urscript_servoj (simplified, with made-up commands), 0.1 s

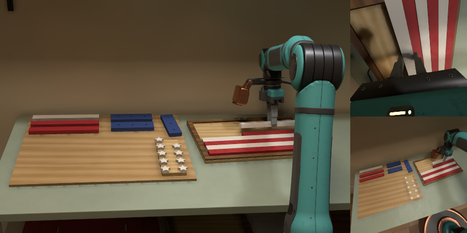R joints -9 17 94 -5 83 -100, 750 96 58, -23 -12 -97, -91 -34 26, 27. Camera -910 201 823, 89 14 -43, 17 -98 5
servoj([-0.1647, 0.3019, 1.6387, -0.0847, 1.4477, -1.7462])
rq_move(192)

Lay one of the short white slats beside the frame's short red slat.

servoj([-0.1659, 0.3060, 1.6478, -0.0843, 1.4351, -1.7439])
rq_move(210)
